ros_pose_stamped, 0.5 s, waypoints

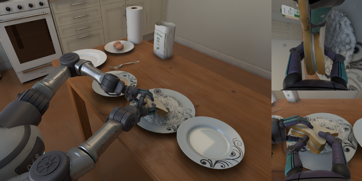R 426 256 89, 42 82 -39, 89 -46 0, 23, tips 0 -21 96, 8 8 96, -8 17 98. L 424 308 68, 91 -4 -41, -42 -15 -90, 14, tips 0 14 96, 8 -12 96, -8 -11 96. Camera 451 -275 559, -11 79 -60, 99 13 -2
right_pose: {position: {x: 0.4262, y: 0.2563, z: 0.0886}, orientation: {x: -0.712, y: -0.433, z: -0.471, w: 0.288}}
right_gripper: {position: 0.0225}
right_thumb: {thumb_x: 0.0000, thumb_y: -0.0209, thumb_z: 0.0963}
right_index: {index_x: 0.0076, index_y: 0.0083, index_z: 0.0960}
right_middle: {middle_x: -0.0076, middle_y: 0.0175, middle_z: 0.0979}
left_pose: {position: {x: 0.4241, y: 0.3083, z: 0.0676}, orientation: {x: -0.631, y: 0.556, z: -0.421, w: 0.340}}
left_gripper: {position: 0.0138}
left_thumb: {thumb_x: 0.0000, thumb_y: 0.0139, thumb_z: 0.0956}
left_index: {index_x: 0.0076, index_y: -0.0117, index_z: 0.0963}
left_middle: {middle_x: -0.0076, middle_y: -0.0107, middle_z: 0.0955}

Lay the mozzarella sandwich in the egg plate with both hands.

right_pose: {position: {x: 0.4262, y: 0.2563, z: 0.0926}, orientation: {x: -0.703, y: -0.429, z: -0.485, w: 0.293}}
right_gripper: {position: 0.0075}
right_thumb: {thumb_x: 0.0000, thumb_y: -0.0126, thumb_z: 0.0943}
right_index: {index_x: 0.0076, index_y: 0.0069, index_z: 0.0953}
right_middle: {middle_x: -0.0076, middle_y: 0.0075, middle_z: 0.0948}
left_pose: {position: {x: 0.4221, y: 0.3080, z: 0.0736}, orientation: {x: -0.619, y: 0.561, z: -0.422, w: 0.353}}
left_gripper: {position: 0.0003}
left_thumb: {thumb_x: 0.0000, thumb_y: 0.0079, thumb_z: 0.0936}
left_index: {index_x: 0.0076, index_y: -0.0068, index_z: 0.0947}
left_middle: {middle_x: -0.0076, middle_y: -0.0083, middle_z: 0.0945}
